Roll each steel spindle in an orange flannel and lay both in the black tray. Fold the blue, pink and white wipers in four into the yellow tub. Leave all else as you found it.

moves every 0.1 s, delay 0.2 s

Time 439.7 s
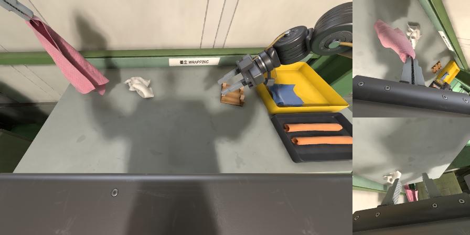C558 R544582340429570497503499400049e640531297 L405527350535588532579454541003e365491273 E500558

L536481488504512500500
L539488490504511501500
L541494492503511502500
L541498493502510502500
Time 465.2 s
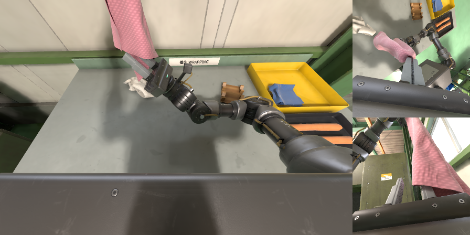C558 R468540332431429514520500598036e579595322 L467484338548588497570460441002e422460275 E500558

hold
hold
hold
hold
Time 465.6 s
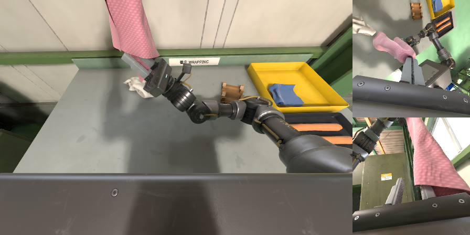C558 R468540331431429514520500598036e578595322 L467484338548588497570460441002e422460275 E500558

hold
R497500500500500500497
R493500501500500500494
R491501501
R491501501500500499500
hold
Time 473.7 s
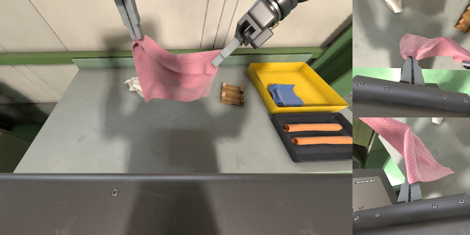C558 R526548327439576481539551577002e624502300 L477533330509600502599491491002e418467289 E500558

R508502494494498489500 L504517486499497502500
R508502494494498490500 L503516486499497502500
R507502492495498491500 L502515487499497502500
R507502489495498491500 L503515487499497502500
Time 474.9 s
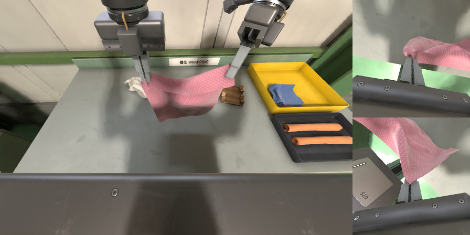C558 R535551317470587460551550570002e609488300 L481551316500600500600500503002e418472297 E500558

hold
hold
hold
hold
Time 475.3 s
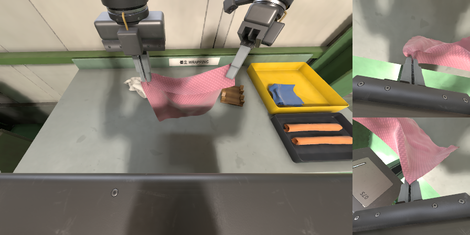C558 R535551317470587460552550570002e609488300 L481551316500600500600500503002e418472297 E500558

hold
hold
hold
hold
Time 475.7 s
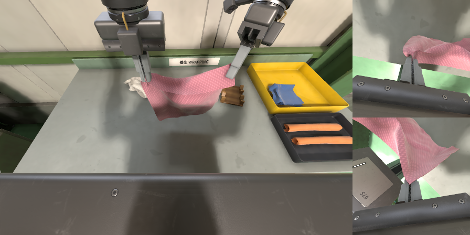C558 R535551317470587460552550570002e609488300 L481551316500600500600500503002e418472297 E500558

hold
hold
hold
hold
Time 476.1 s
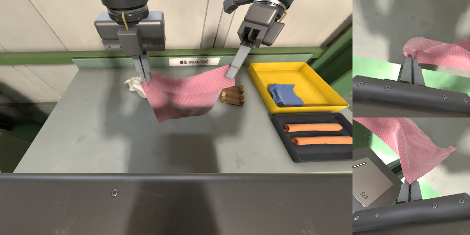C558 R535551317470587460552550570002e609488300 L481551316500600500600500503002e418472297 E500558

hold
hold
hold
hold
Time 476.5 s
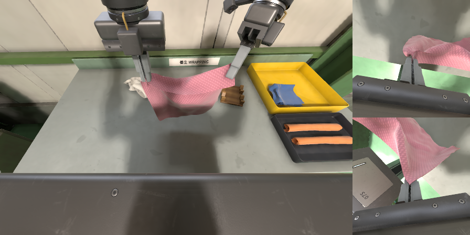C558 R535551317470587460552550570002e609488300 L481551316500600500600500503002e418472297 E500558

hold
hold
hold
hold
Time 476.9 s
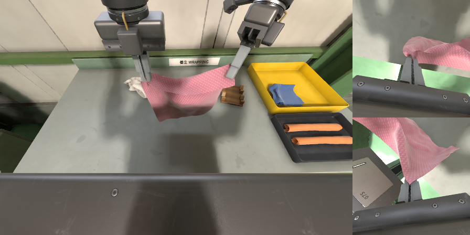C558 R535551317470587460552550570002e609488300 L481551316500600500600500503002e418472297 E500558

R500505496 L501503495
R502511492 L502506490
R504516488 L504510484501500500500
R505520485 L506512481
R505522484499500500500e513512500 L505514480e503501502
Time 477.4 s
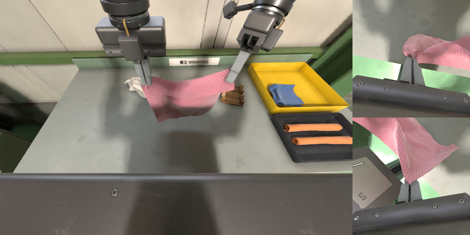C558 R536554315470587460552550570002e611490301 L481552313500600500600500503002e419473297 E500558

R505522484 L504515482
R504522484 L503518488
R504523485 L502520497
R503524488 L500518509
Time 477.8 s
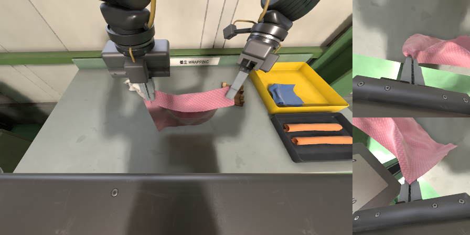C558 R537563308470586459551550570002e616495301 L483558305500600501600500503002e419473299 E500558

R503524494 L499514518
R501521506 L499512522
R500517517 L499513522
R499515523 L499514521
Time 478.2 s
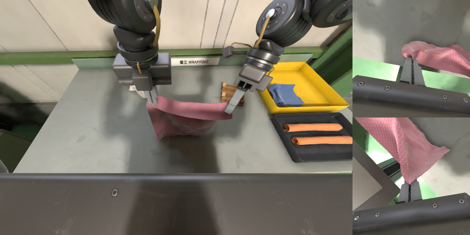C558 R539573304470586459551550569002e619501303 L483565309500600500600500503002e421477304 E500558

R499514525 L499515521
R499514524e488502511 L499514521
R499514524 L499514520
R499515523 L499514519
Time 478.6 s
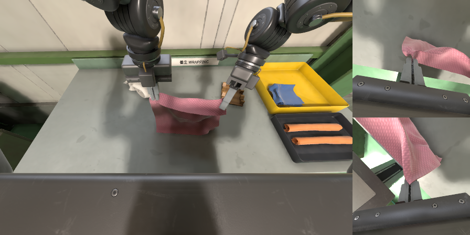C558 R538579314470586459551551569002e616504308 L483572318500600500600500502002e422482309 E500558

R499516523 L499516520e505509508
R499516523 L499515520
R500516523 L499516520
R499516523 L500515519
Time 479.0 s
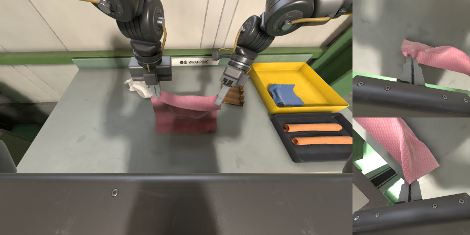C558 R538586324470586459551551569002e611506313 L483578327500600500600500503002e424486313 E500558

R499517523 L499516519
R499516522 L499515519
R499516522 L499515519
R499516522 L500515520
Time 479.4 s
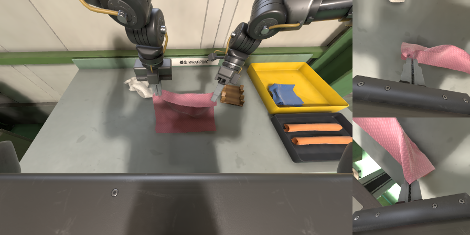C558 R538593333470586459551551569002e605510318 L482585335500600500600500503002e426491317 E500558

R499517522 L499516520
R499516523 L499515520
R499516523 L499515519
R499515523 L500514519
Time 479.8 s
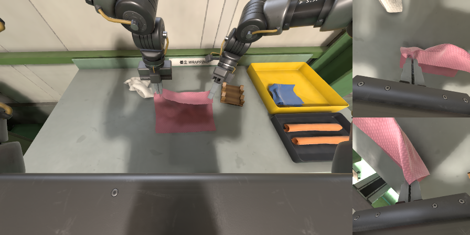C558 R537600343470586459551551569002e599514323 L482591343500600500600500503002e428497321 E500558

R499516522 L500515520
R499514521 L500514519
R500513519 L499512516
R500510515 L499509512
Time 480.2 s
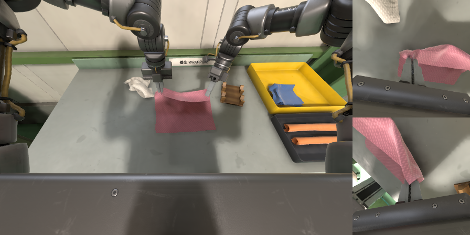C558 R537606352470586459551551569002e591518327 L482597352500600500600500503002e430502325 E500558

R499507510 L499506508
R500503505 L500503504
L500501502
L500500500
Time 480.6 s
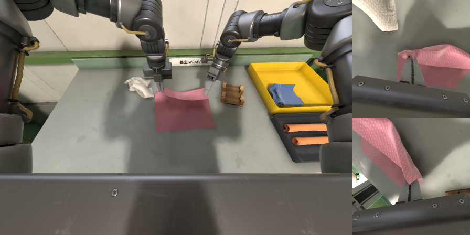C558 R537610358470586459551550569002e585522330 L482601356500600500600500503002e432506327 E500558

hold
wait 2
R501500496 L501501495500499500500
R502501492499499500500 L501502490e500497498
R503501488499499501500 L502504484500499501500
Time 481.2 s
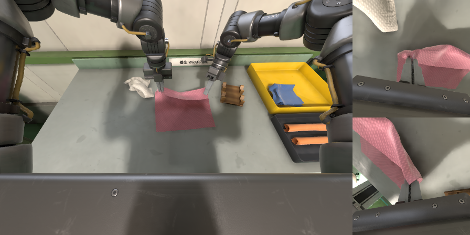C558 R537610358470586459551550570002e585522330 L482601357500600500600500503002e432506327 E500558

R504501485499499501500 L503505481500498501500
R505501484499499501500 L503506479
R504501484498499501500 L503506479499498500500
R504502484498499501500 L503506479
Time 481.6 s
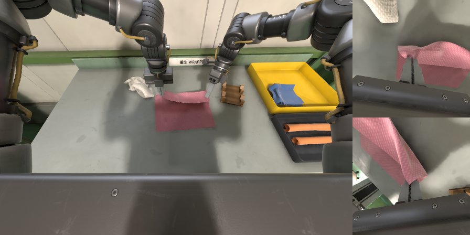C558 R539611353470586458550551570002e589522329 L483603350499600501600501505002e432505326 E500558

R504502483498498501500 L502507479499498500500
R504503483497497502500 L502508480
R504504484497497502500 L503510481500499500500
R504506485496497502500 L503511482500499500500
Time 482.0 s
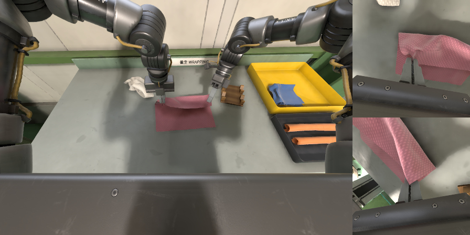C558 R540611346470584455547554570002e594522327 L484606341499600500600501507002e431506327 E500558

R504507485496497502500 L502512482
R503507484495496503500 L502512482500498500500
R503506484496496503500 L503512482
R503507485496497502500e506510500 L503512482e507505503
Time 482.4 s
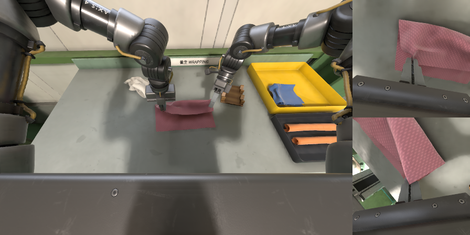C558 R542614340469581449542559569002e597524327 L485611334500600500600500508002e432509328 E500558

R504508486497497501500e507510500 L502513482499499500500e507506503
R503509486498498501500 L502514484
R502509487499499501500 L501515484
R502509489 L501514485
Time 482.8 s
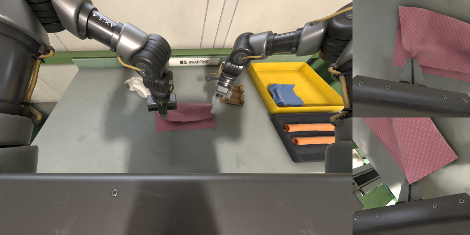C558 R543617333470577444537564568002e600528327 L486616326500600500599500511002e434512329 E500558

R502508490 L502512487
R501507492 L502510490
R501505494 L501507493
hold
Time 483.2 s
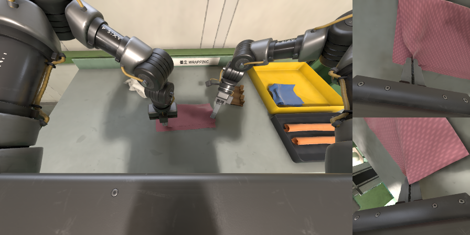C558 R544621329469577444536564568002e603531326 L487622320500600499599500510002e437517331 E500558

hold
R500500500
hold
L500500500501500500500
R501501498 L500501499
R501501495 L500502497
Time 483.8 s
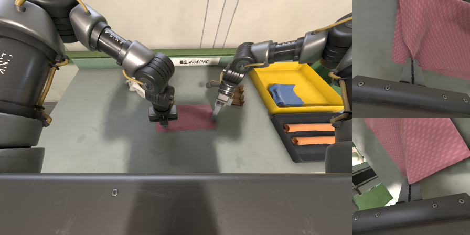C558 R544622328469577444536564568002e604532326 L487623319500600499599500511002e438518332 E500558

R501501494 L500503497
R501502495 L500503497
R501502495 L500503497500500500500
R501502495 L500503497
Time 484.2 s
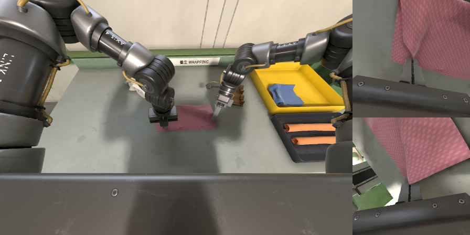C558 R545622326469577444536564568002e605532326 L487624318500600500599500510002e439519332 E500558

hold
L500501500
hold
hold
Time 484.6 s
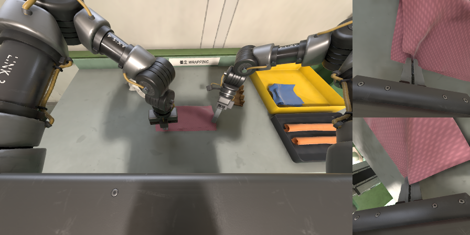C558 R545623325469577444536564568002e606533325 L487625317500600500599500510002e440519332 E500558

R499496499
R499492499
R499489499499499500500
R498486500
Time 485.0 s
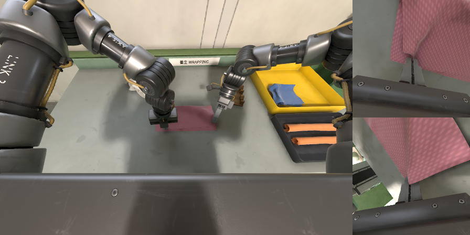C558 R545623324469577444536564568002e606533325 L487625318500600500599500510002e440520332 E500558

R498485500
R498485499
R498485498
R499485498
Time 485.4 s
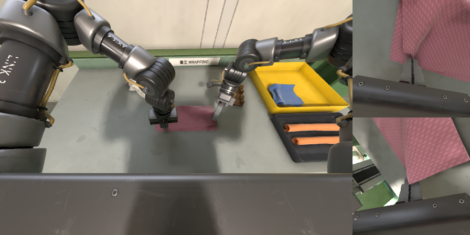C558 R544617324470576443536565567002e606529324 L487625318500600500599500510002e440520332 E500558

R499488496
R499492495
R501500495
R502508494
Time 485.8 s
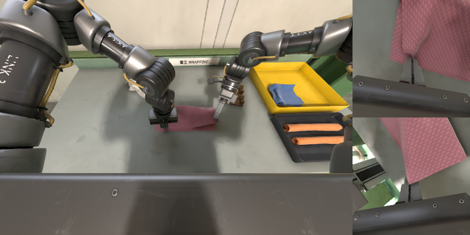C558 R544612323470576443536564567002e607526323 L487625318500600500599500510002e440520332 E500558

R503514494
R503515496
R502515497
R502514497
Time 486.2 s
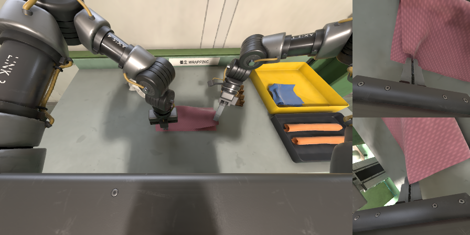C558 R544614321470576443536565567002e609528323 L487625318500600500599500510002e439520332 E500558

R501513497
R501512498
R500509499
R500507500
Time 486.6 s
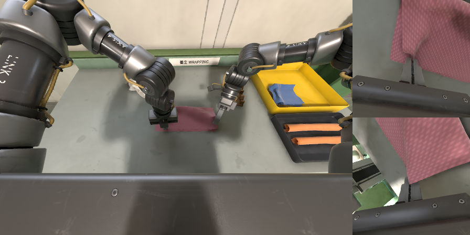C558 R545620320470576443536565567002e609532323 L487625318500600500599500510002e440520332 E500558

hold
hold
hold
R500500500500500500510 L498500499500500500510
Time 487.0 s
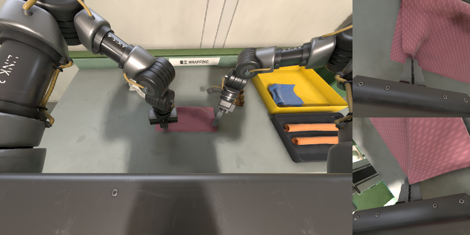C558 R545623320470576443536565567002e609534324 L487625318500600500599500510002e440520332 E500558

R500500500500500500508 L496500499500500500516
L495501499
R501499500 L495501500500500500517
R503499502 L495500499
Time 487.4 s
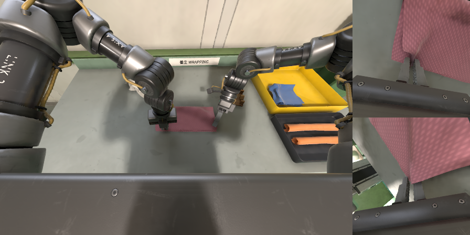C558 R545623320470576443536564567010e609534324 L486625317500600500599500510017e439520332 E500558

R504499503500500500504 L495499499500500500509
R504500503 L495499499
R505499504500500500505 L494499500
R508498505 L495497500
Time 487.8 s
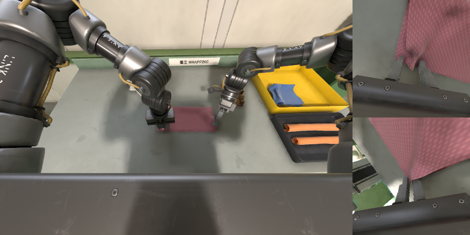C558 R546623321470576443536565567010e609534324 L484625317500600500599500510036e437520332 E500558

R511497506 L497494500500500500505
R512496507 L498492499
R512494507500500500505e506498497 L496491499
R508485506 L492482501
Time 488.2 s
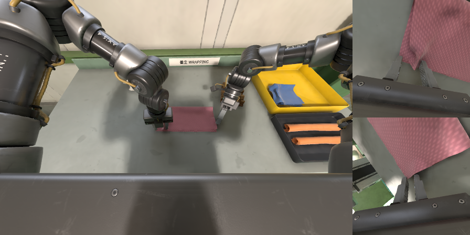C558 R550622323470576443536565567015e610532323 L482623317500600500599500510041e435519332 E500558

R503475504500500500504 L488472504e482473489
R500468503 L485466504
R500470502 L486467503
R501481502 L492479502
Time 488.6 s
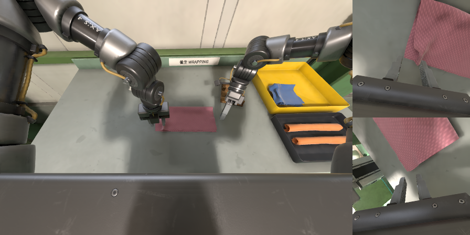C558 R553614325470576443536565567024e611529321 L478614318500600500599500510041e430512329 E500558

L497493501
L500500501
hold
R498500499500500499503 L499500501
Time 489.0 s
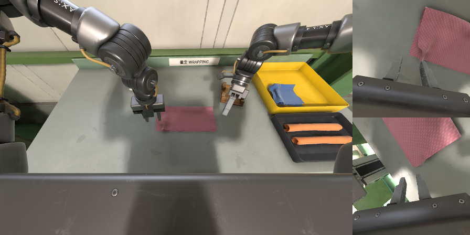C558 R553608326470576443536565567024e612524320 L475607319500600500599500510041e424504325 E500558

R495500500502503498500 L495496506
R491500502504506496509 L491492512
R486500503506509493500 L487488520
R482500503508511491505 L484484525
